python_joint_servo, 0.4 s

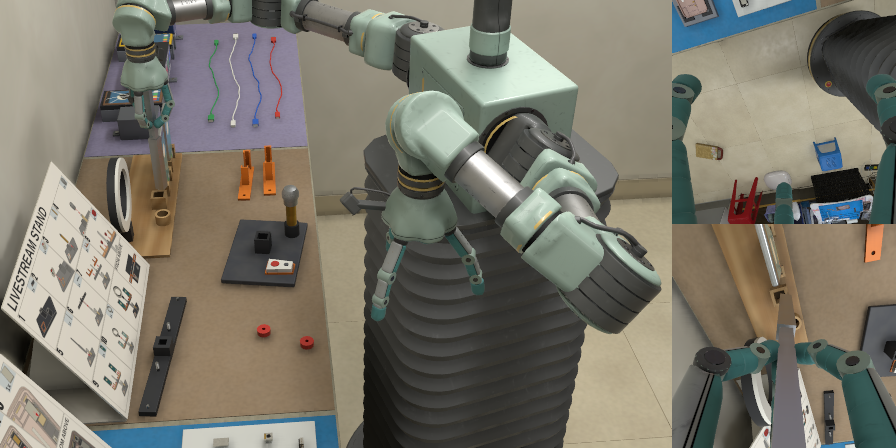R joints 95 61 -91 71 -127 114 33, 528 -503 1028, 1 0 -100, -49 87 0, 6, tips 0 -11 145, 9 10 144, -7 2 143. L joints 120 73 -81 127 -119 149 -89, 303 348 1189, 0 0 -100, 0 -100 0, 142, tips 0 82 147, 71 -41 147, -71 -41 147. Torso joints 405. Base. Camera 715 1197 1959, -27 -77 -59, -94 34 -1
right.servo_j([1.653, 1.063, -1.580, 1.236, -2.214, 1.996, 0.568])
right.gripper.move(0.006)
right.move_thumb(0.000, -0.011, 0.145)
right.move_index(0.009, 0.010, 0.144)
right.move_middle(-0.007, 0.002, 0.143)
left.servo_j([2.097, 1.266, -1.418, 2.212, -2.084, 2.601, -1.560])
left.gripper.move(0.142)
left.move_thumb(0.000, 0.082, 0.147)
left.move_index(0.071, -0.041, 0.147)
left.move_middle(-0.071, -0.041, 0.147)
torso.move(0.405)
base.move(0.000, 0.000, 0.000)

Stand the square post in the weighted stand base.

right.servo_j([1.689, 1.144, -1.529, 1.670, -2.239, 2.110, 0.916])
right.gripper.move(0.020)
right.move_thumb(0.000, 0.012, 0.130)
right.move_index(-0.015, -0.016, 0.121)
right.move_middle(0.017, -0.008, 0.124)
left.servo_j([2.096, 1.265, -1.419, 2.210, -2.085, 2.600, -1.561])
